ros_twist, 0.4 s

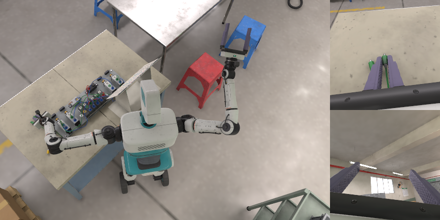R 383 -534 862, 74 -25 62, -13 -96 -23, 128. L 405 763 36, 53 51 -68, 70 -71 2, 14. Base. Camera -562 187 1995, 41 -18 -90, -19 -98 10

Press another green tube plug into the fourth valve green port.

right_twist: {linear: {x: 0.000, y: 0.000, z: 0.000}, angular: {x: 0.00, y: 0.00, z: 0.00}}
right_gripper: {position: 0.128}
left_twist: {linear: {x: 0.065, y: 0.027, z: 0.187}, angular: {x: -0.51, y: -0.16, z: 0.46}}
left_gripper: {position: 0.000}
cmd_vel: {linear: {x: 0.000, y: 0.000}, angular: {z: 0.000}}
